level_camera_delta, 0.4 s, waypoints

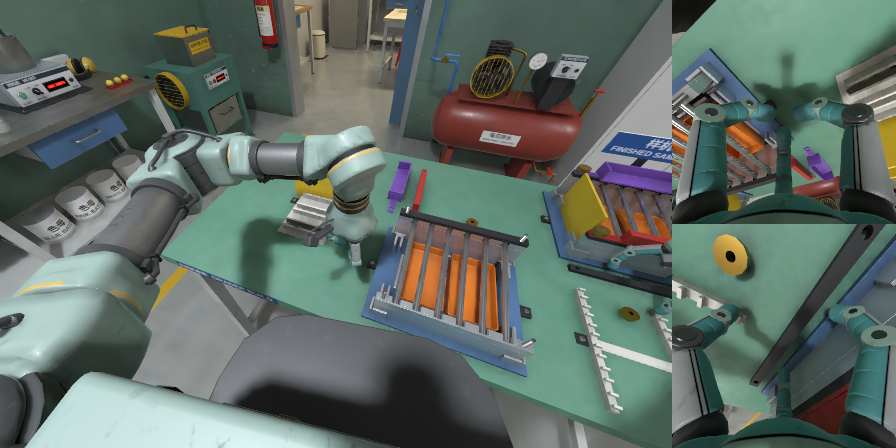R 694 499 263, 0 100 0, 35 0 93, 109, tips 0 -63 147, 54 31 146, -54 31 146. L 30 434 317, 4 99 10, -93 -1 37, 23, tips 0 20 133, 17 -10 132, -17 -10 132. Base. Camera 1334, 0 75 66, 100 0 0

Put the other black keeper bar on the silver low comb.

R500520500500500500500t500501499i500500500m500500500 L500500500500500500501t500500499i500500500m500500500 B500500500
